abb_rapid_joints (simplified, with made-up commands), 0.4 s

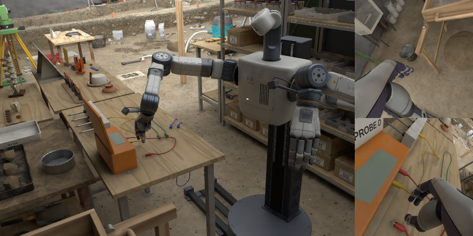R joints 104 40 -114 91 83 -103 155, 566 -310 880, 10 5 -99, -27 -96 -8, 26, tips 14 26 125, 24 67 125, 6 67 125, -10 41 66, -21 39 60. L joints 118 77 -90 109 81 -98 63, 482 414 1073, -8 -14 -99, -83 -53 15, 96, tips 15 12 123, 21 -106 124, 4 -106 125, -13 -107 122, -28 -104 102. Torso joints 599. Base. Camera 1257 888 1600, -55 -73 -42, -78 63 -7
T_ROB_R: MoveAbsJ [103.9,40.3,-113.5,91.0,82.6,-103.0,154.5], v10, fine, tool0;
T_ROB_R: g_MoveTo 25.8;
T_ROB_R: Set_thumb [14.5,26.3,124.7];
T_ROB_R: Set_index [24.1,67.3,125.3];
T_ROB_R: Set_middle [6.1,67.0,125.1];
T_ROB_R: Set_ring [-10.1,40.6,65.9];
T_ROB_R: Set_little [-21.3,39.3,59.6];
T_ROB_L: MoveAbsJ [118.3,76.9,-89.7,109.1,80.8,-98.2,62.9], v10, fine, tool0;
T_ROB_L: g_MoveTo 96.0;
T_ROB_L: Set_thumb [15.0,12.0,123.1];
T_ROB_L: Set_index [21.1,-105.6,124.2];
T_ROB_L: Set_middle [4.0,-106.2,125.3];
T_ROB_L: Set_ring [-12.6,-106.9,121.5];
T_ROB_L: Set_little [-28.2,-104.4,102.2];
Set_torso [598.8];
Set_base [0.0,0.0,0.0];

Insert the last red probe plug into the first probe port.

T_ROB_R: MoveAbsJ [99.6,32.4,-113.2,88.5,83.7,-105.8,161.7], v150, fine, tool0;
T_ROB_R: g_MoveTo 26.0;
T_ROB_R: Set_thumb [14.6,26.4,124.8];
T_ROB_R: Set_index [24.1,67.2,125.3];
T_ROB_R: Set_middle [6.1,66.9,125.1];
T_ROB_R: Set_ring [-10.1,40.5,65.5];
T_ROB_R: Set_little [-21.0,39.3,59.7];
